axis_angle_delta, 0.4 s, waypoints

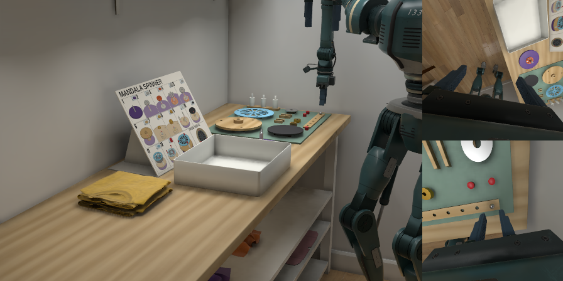R -29 -531 71, 0 -2 -100, -78 -62 1, 29. L 507 51 478, 0 0 -100, 0 -100 0, 110. Base. Camera 1766 1499 668, -50 -82 -28, -86 52 0

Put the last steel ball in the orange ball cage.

right position: 0.1 -0.1 -1.8; rotation: -0.41 0.82 -0.39 0.2
left position: 0.0 0.0 0.0
base: 0.0 0.0 0.0
